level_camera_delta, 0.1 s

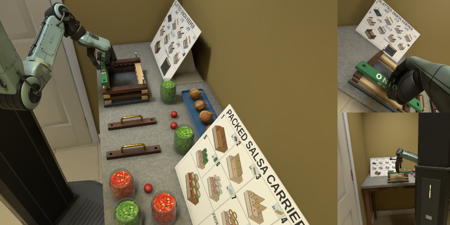R -273 576 915, 1 100 -2, 97 0 23, 20, tips 19 35 148, 30 74 149, 9 74 150, -14 51 67. Base. Camera 711, 1 68 73, 100 -2 0

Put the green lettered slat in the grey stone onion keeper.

R500501500501503499485t503526492i498488496m499488495r500500500 B500500500
